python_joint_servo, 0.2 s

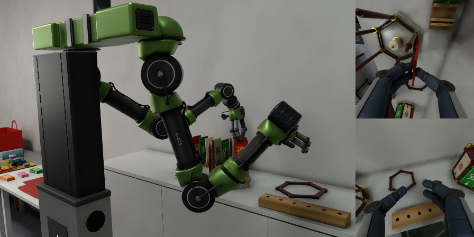R joints 50 9 129 70 -107 69, 501 -453 235, 81 -12 -58, -15 -99 0, 32, tips 0 -25 145, 12 24 147, -12 24 147. L joints -24 48 72 -2 -83 -153, 696 -94 191, -10 -24 -97, 99 -4 -9, 0, tips 0 7 144, 12 -8 146, -12 -8 146. Torso joints 760. Base. Camera -615 -943 509, 72 68 -14, 69 -73 -3
right.servo_j([0.879, 0.158, 2.245, 1.222, -1.874, 1.211])
right.gripper.move(0.032)
right.move_thumb(0.000, -0.025, 0.145)
right.move_index(0.012, 0.024, 0.147)
right.move_middle(-0.012, 0.024, 0.147)
left.servo_j([-0.428, 0.833, 1.257, -0.042, -1.440, -2.668])
left.gripper.move(0.000)
left.move_thumb(0.000, 0.007, 0.144)
left.move_index(0.012, -0.008, 0.146)
left.move_middle(-0.012, -0.008, 0.146)
torso.move(0.760)
base.move(0.000, 0.000, 0.000)

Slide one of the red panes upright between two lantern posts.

right.move_thumb(0.000, -0.024, 0.145)
left.servo_j([-0.438, 0.796, 1.320, -0.046, -1.471, -2.660])
left.move_thumb(0.000, -0.008, 0.137)
left.move_index(0.012, 0.005, 0.140)
left.move_middle(-0.012, 0.005, 0.140)
